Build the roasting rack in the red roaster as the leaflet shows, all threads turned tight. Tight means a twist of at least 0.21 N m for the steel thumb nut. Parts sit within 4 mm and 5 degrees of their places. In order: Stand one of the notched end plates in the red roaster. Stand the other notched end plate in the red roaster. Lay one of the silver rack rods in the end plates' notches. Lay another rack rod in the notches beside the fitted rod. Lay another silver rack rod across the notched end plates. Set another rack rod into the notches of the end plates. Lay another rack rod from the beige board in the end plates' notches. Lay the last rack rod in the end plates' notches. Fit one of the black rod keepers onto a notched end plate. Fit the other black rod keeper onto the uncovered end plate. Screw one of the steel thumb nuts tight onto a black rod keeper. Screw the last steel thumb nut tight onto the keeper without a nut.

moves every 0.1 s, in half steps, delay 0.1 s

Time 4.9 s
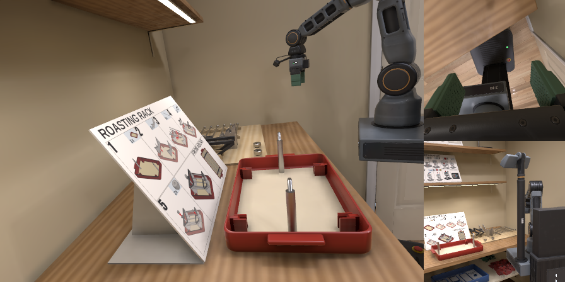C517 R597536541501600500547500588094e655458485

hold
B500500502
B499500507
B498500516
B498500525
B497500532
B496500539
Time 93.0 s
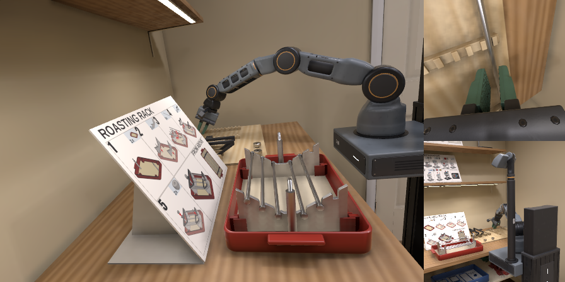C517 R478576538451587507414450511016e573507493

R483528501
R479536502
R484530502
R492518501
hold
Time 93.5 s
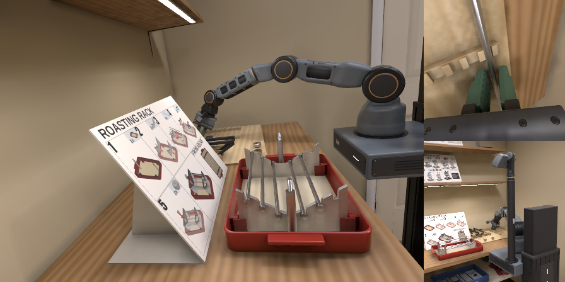C517 R475582538451587507414450511016e571516494

hold
hold
R500500500500500500484
hold
hold
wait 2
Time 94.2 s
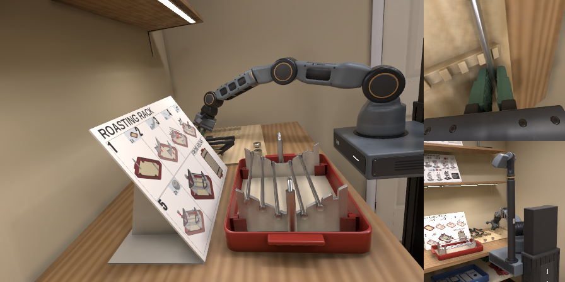C517 R474582538451587507414450511008e570517494

hold
R502492499
R503474497
R512454482501500497500
R529440456500500496500
R543440431500500494500
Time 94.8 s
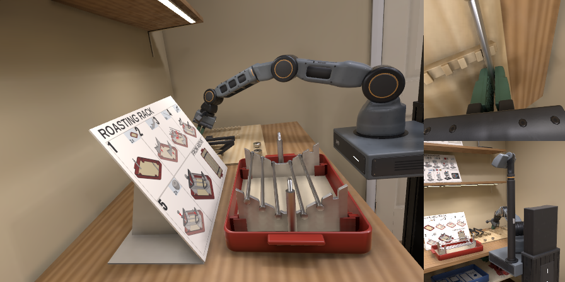C517 R475578537451587507414451511007e571512493

R553446413499500492500
R557456407498500490500
R557462403498500490500
R556466404498500490500
R555470402498500490500
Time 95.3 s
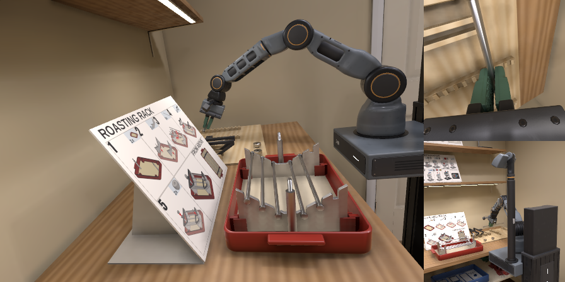C517 R488565516457590507411456512007e581486481

R555472402498502490500
R556474399498502490500
R555474397498500490500
R553476398498500490500
R553478398498500490500
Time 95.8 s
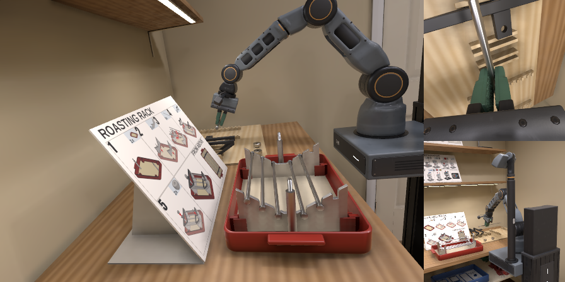C517 R502558490464593506408464513007e593472468

R553480396498500490500
R550482395497500488500
R550482395497502488500
R550484395498502490500
R549484393498500490500
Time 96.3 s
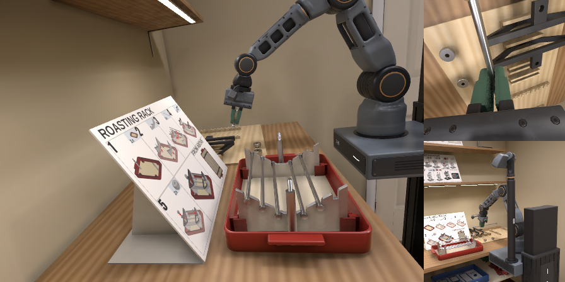C517 R516553463473596505405473515007e604464458

R547486392498500490500
R547488392496500491500
R547490392496500491500
R546492390498502490500
R543494389498502490500
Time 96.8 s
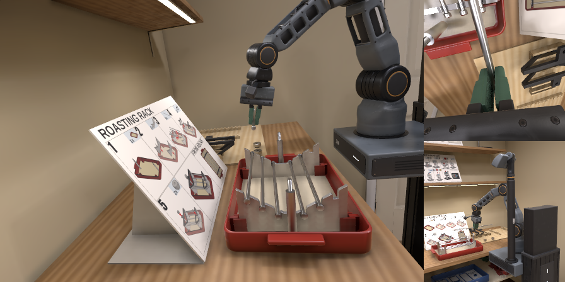C517 R528549436480598503403480516007e612462451

R543494389498500490500
R543496389498500490500
R541500390498500490500
R539504389497502488500
R538508387497502488500
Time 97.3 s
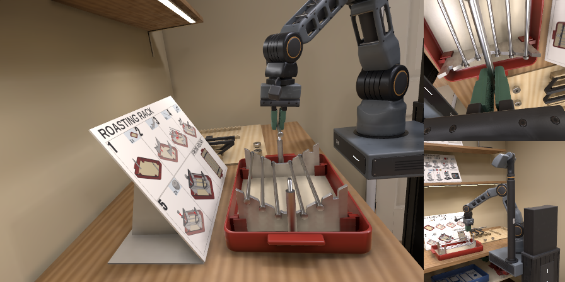C517 R539549408489599503402488517007e612463443

R538514387498500490500
R539520389498500490500
R536532397496502491500
R529546408497502493500
R521552431498500494500
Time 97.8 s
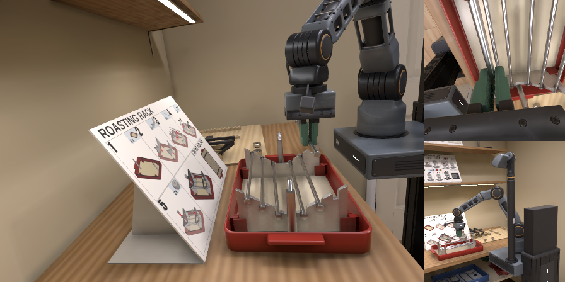C517 R549553380498600501402497518007e608468431

R512546461
R504532483499500498500
hold
hold
hold
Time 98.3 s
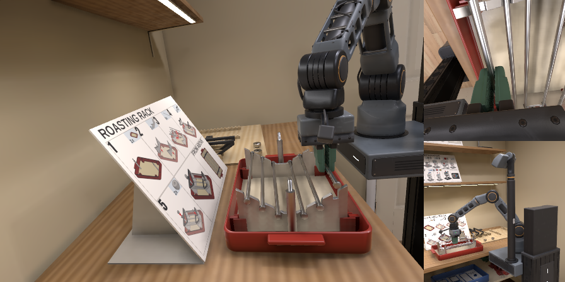C517 R552563370501600501402500518007e605473423

hold
R501510502
R501520502
R501524502
R501522502
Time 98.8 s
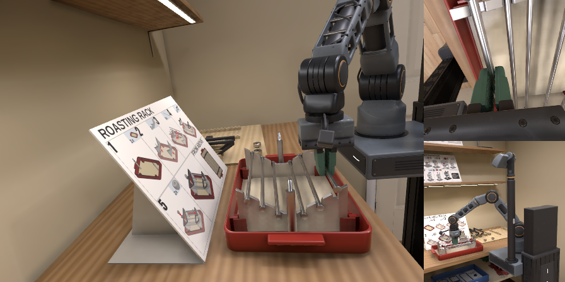C517 R552566370501600501402500518007e604474423

R501520502
R500518500
R500510500
hold
hold
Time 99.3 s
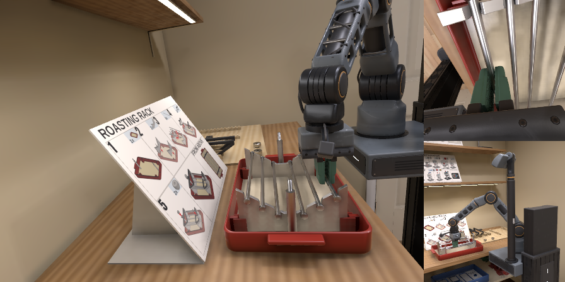C517 R552570370501600501402500518007e603475422

R500500500500500500540
R500500500500500500540
R500500500500500500540
R500500500500500500540
R500500500500500500540
R500500500500500500532
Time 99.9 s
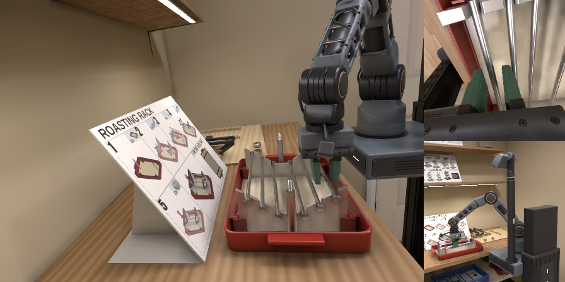C517 R552570370500600501402500518029e603475422

hold
hold
hold
hold
hold
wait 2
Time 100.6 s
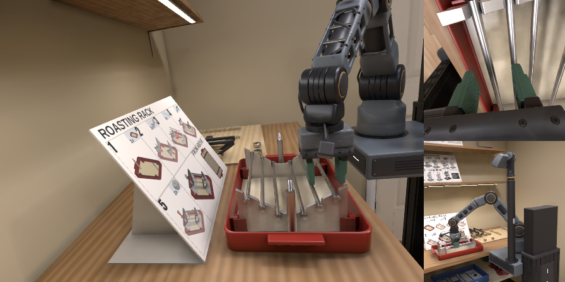C517 R552570370500600501402500518052e603475421

hold
R500490500
R500474500
R493462514501506502500
R480456536502516504500
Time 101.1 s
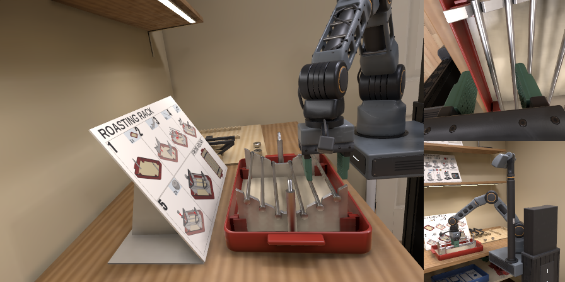C517 R552566370500600501402500519056e603474422

R468460559500524506500
R461470572499532509500
R459480579500534511500
R458486582500536511500
R458490582500536511500
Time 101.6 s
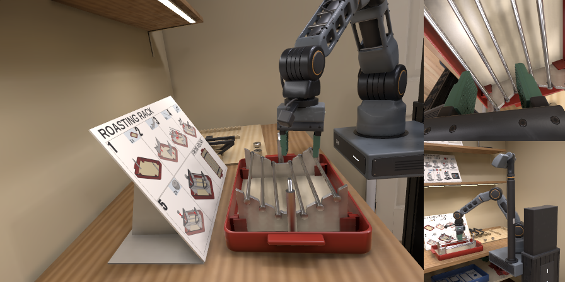C517 R543558387493600502410493542056e606469431

R457494580497536510500
R459494579497534510500
R460496581497534510500
R460496581496534512500
R460498581496536512500
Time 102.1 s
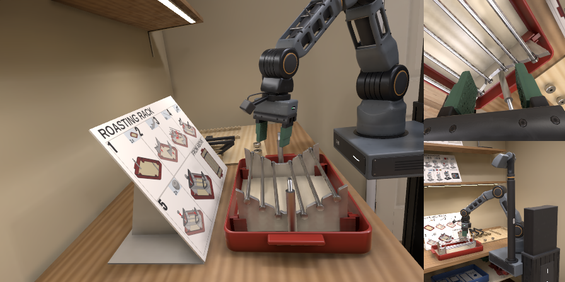C517 R532557408485599503429488569056e606466440

R457498580496536510500
R457500580496534510500
R457502580494534511500
R457502580494534511500
R456502578492534512500
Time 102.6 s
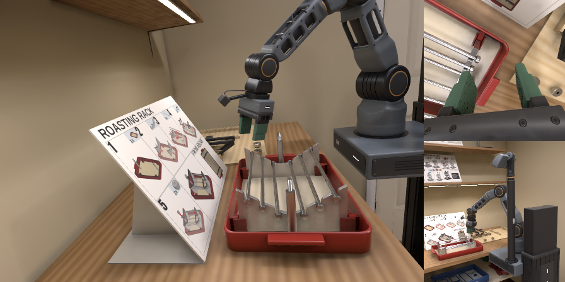C517 R521557430476597503455486588056e604465447

R453504575492534512500
R450504572492534512500
R445506570492534512500
R436508565490534513500
R429510559489534511500
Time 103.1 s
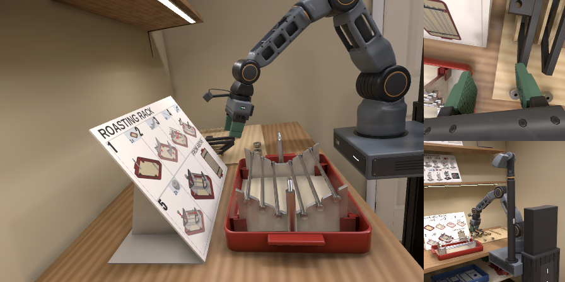C517 R508558449468595505486490598056e599467453

R421512550489532511500
R415516535489528511500
R422516521493522509500
R443516508496514506500
R468512500497508503500
